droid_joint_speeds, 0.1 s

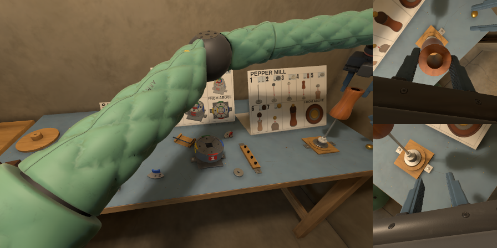R joints 59 72 -45 87 -69 81 126, 794 -596 995, 26 56 -79, 91 -42 0, 38. L joints 104 -17 -86 57 -88 84 -145, 778 -459 1114, 20 -16 -97, -64 -77 0, 49. Torso joints 578. Base. Head 12 36. Camera 148 8 1353, 79 17 -59, 21 -98 -1

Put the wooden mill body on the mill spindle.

[0.00, 0.00, 0.00, 0.00, 0.00, 0.00, 0.00, 0.66, -0.17, 0.04, -0.14, 0.14, -0.10, -0.17, 0.09, 0.64, 0.000, 0.000, 0.000, 0.00, 0.00, 0.00]
